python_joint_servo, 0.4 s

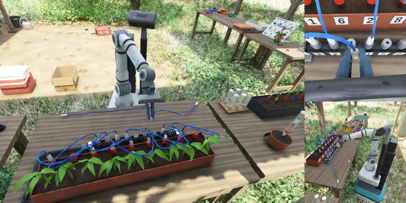R joints -31 -3 112 -22 34 26, 526 228 130, 64 14 -75, 30 -95 8, 12. Torso joints 186. Base. Camera 1111 208 726, -77 3 -64, -2 100 6
arm.servo_j([-0.547, -0.058, 1.947, -0.390, 0.596, 0.462])
arm.gripper.move(0.012)
torso.move(0.186)
base.move(0.000, 0.000, 0.000)

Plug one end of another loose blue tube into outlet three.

arm.servo_j([-0.543, 0.021, 1.938, -0.513, 0.469, 0.674])
arm.gripper.move(0.000)
